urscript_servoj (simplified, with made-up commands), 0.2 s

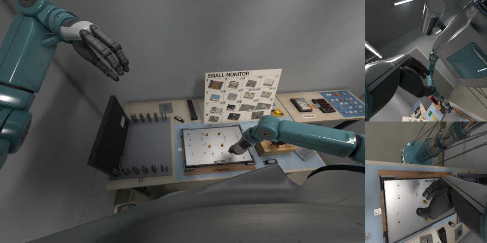R joints -7 70 -29 119 55 -56 -85, 289 -366 120, 46 -34 -82, -35 78 -52, 36, tips 15 22 124, 21 72 125, 4 72 125. L joints 76 15 -42 61 137 -109 -66, 400 59 534, -46 -46 -76, 54 54 -65, 34, tips 15 -22 124, 21 -72 125, 4 -71 125. Torso joints 476. Base. Head -16 54. Camera 95 -19 714, 56 -16 -81, -27 -96 0
right: servoj([-0.1187, 1.2263, -0.5098, 2.0845, 0.9644, -0.9712, -1.4805])
right: rq_move(160)
right: set_thumb([0.015, 0.022, 0.124])
right: set_index([0.021, 0.072, 0.125])
right: set_middle([0.004, 0.072, 0.125])
left: servoj([1.3187, 0.2686, -0.7406, 1.0708, 2.3914, -1.9010, -1.1483])
left: rq_move(164)
left: set_thumb([0.015, -0.022, 0.124])
left: set_index([0.021, -0.072, 0.125])
left: set_middle([0.004, -0.071, 0.125])
set_torso([0.476])
set_base([0.000, 0.000, 0.0000])
set_head([-0.2723, 0.9512])

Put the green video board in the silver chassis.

right: servoj([-0.0335, 1.2474, -0.4291, 1.8531, 1.4062, -0.9798, -1.5804])
right: set_thumb([0.015, 0.021, 0.124])
right: set_index([0.021, 0.073, 0.125])
left: set_middle([0.004, -0.072, 0.125])
